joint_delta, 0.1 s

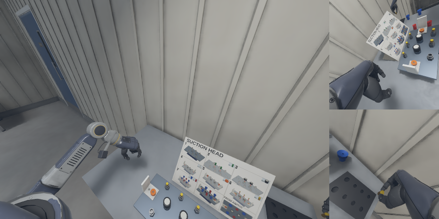R joints 88 53 -63 65 62 -60 -27, 445 -608 141, 0 0 -100, 98 -18 0, 1, tips 15 33 124, 16 55 126, 7 45 63, -10 42 56, -22 42 51. L joints 78 56 -72 102 84 -85 -44, 426 270 241, 0 0 -100, -50 87 0, 22, tips 15 -21 124, 15 -73 125, 6 -43 74, -10 -40 66, -21 -39 60. Torso joints 733. Base. Camera 125 20 765, 82 21 -54, 25 -97 0

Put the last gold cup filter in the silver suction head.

R514495499518499495501499t501511497i502487495m500500500r500501499l501499501 L515496500513502496498499t500500500i500500500m500500500r500500500l500500500 B473510500
